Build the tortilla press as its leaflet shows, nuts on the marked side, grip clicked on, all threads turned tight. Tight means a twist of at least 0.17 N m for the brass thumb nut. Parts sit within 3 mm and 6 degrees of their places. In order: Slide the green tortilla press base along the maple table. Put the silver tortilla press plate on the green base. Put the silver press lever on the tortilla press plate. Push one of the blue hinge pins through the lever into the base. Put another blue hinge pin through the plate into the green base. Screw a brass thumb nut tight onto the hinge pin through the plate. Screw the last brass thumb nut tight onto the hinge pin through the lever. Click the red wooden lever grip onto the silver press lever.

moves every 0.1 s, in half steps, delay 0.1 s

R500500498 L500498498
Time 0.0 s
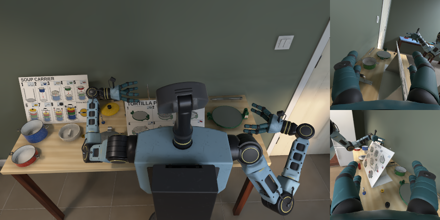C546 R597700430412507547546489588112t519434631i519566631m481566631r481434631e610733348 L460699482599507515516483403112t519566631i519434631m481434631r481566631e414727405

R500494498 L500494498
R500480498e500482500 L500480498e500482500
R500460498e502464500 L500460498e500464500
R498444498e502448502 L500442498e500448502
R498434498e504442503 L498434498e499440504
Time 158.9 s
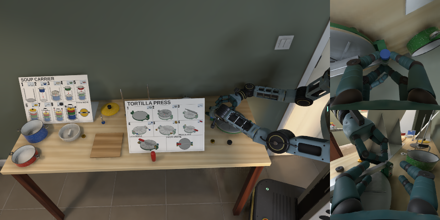C546 R584753501415518450449500586063t519460631i519539632m481540631r481460631e697728494 L570754490497574567409469529015t518516629i519485630m481494630r481504630e620698394

L504498501
L505498503
hold
L504496501
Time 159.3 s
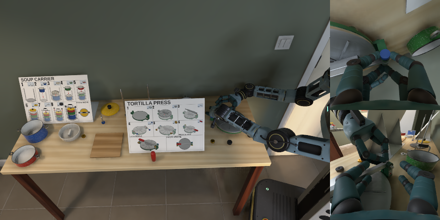C546 R584753501415518450449500586063t519460631i519539632m481540631r481460631e697728494 L570754490497574567409469529015t518516629i519485630m481494630r481504630e620697395

L504496497
hold
hold
L503498495
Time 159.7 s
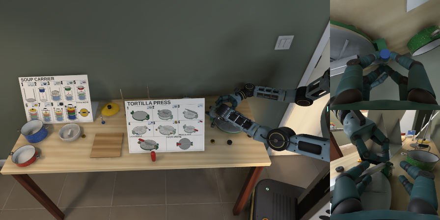C546 R584753501415518450449500586063t519460631i519539632m481540631r481460631e697728494 L570754491497574567409469529015t518516629i519485630m481494630r481504630e620696396

hold
hold
R500484498 Lt500487495i500523489m500521488r500479487
R500464500 Lt500499500i500499500m500501500r500501500
R500428498e516490524 Lt500502500i500498500m500498500r500502500
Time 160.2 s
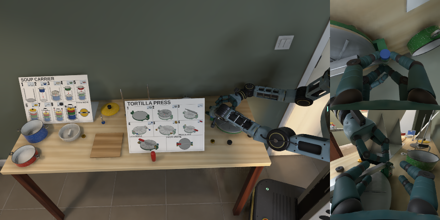C546 R584753501415518450449500586063t519460631i519539632m481540631r481460631e697728494 L570754491497574567409469529015t518516629i519485631m481494630r481504631e620696396

R499394496e522484535 L503496495t500504500i500496500m500496500r500504500
R498360488 L503492493t500509500i500492500m500486500r500513500
R496336478 L504484489t500511501i500491500m500485500r500517500
R494322465 L503470483t500507501i500495500m500487500
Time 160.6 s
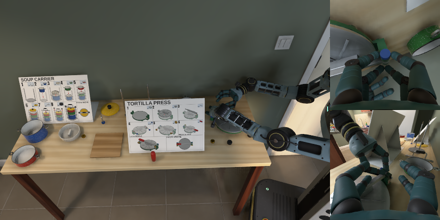C546 R583739501415518450449500586063t519460631i519539632m481540631r481460631e701726498 L570753491497574567409469529024t518521630i519480631m481490631r481509631e620696396

R491318451 L507456472t500500501i500499500
R487320437 L517444456t500496500
R484324430 L531438436t500497500m500498500
R481338428 L549438410r500501500
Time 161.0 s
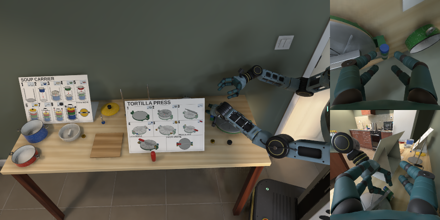C546 R581711495415519450449500586063t519460631i519539632m481540631r481460631e701720507 L570748488496574567409469529034t518525631i519476631m481477631r481523631e618702389

R480358432 L563440385
R484394446 L567438364e513566368
R487426462 L563436351
R494458477 L551432343
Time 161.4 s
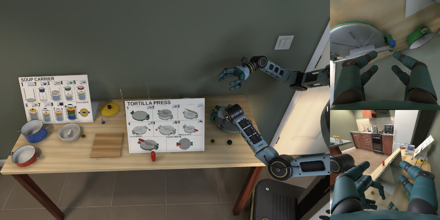C546 R578688485415518450449500586063t519460631i519539632m481540631r481460631e692715512 L578738472495574568409468528032t518524631i519476631m481476631r481524631e618714370

R498478486 L537430339
R499490494 L516426339
L498424340e503486388
L473422346e497476403
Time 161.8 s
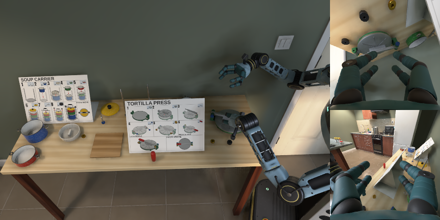C546 R577683482415518450449500586063t519460631i519539632m481540631r481460631e689713512 L585727448495573568409468528032t518524631i519476631m481476631r481524631e621718348

L454422354e492466418
L435426373e481460438
L427434395e477458459
L434450426
